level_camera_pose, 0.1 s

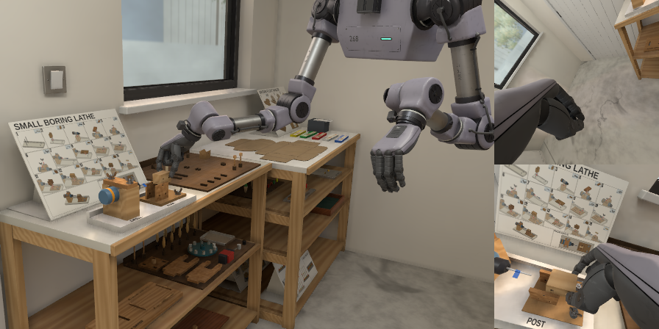R -239 392 1378, -14 95 -28, -78 7 62, 14, tips 15 26 124, 22 67 125, 5 45 63, -12 43 56, -28 40 51. L 327 280 956, 12 99 -12, 85 -4 52, 0, tips 14 -41 123, 21 -51 125, 5 -50 125, -11 -51 122, -29 -52 109. Base. Camera 493, 1 25 97, 100 -4 0
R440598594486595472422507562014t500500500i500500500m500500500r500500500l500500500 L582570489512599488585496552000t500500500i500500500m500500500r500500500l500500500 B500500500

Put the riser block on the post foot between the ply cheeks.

R441599594483595474422503563000t505528490i498473489r500499500 Lt501498499i500503499m500501500
